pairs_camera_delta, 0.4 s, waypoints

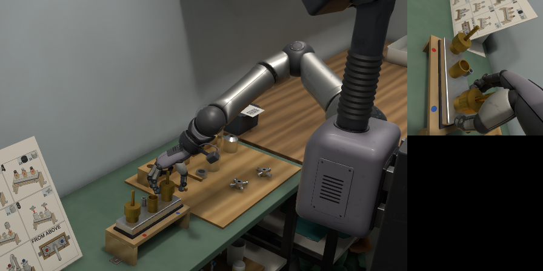R -86 128 1540, -4 89 46, -99 2 -13, 47, tips 13 9 104, 20 69 106, 5 69 106, -8 34 55. Base. Camera 928, 7 -89 -45

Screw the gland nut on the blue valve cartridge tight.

position x=-3 y=-3 z=+0 rotation rx=+1.9 ry=-35.5 rz=-17.2 grip=+1 thumb thumb_x=+0 thumb_y=+0 thumb_z=+0 index index_x=+0 index_y=+0 index_z=+0 middle middle_x=+0 middle_y=+1 middle_z=+0 ring ring_x=+0 ring_y=+0 ring_z=+0 | base forward=+0 left=+0 turn_left=+0.0
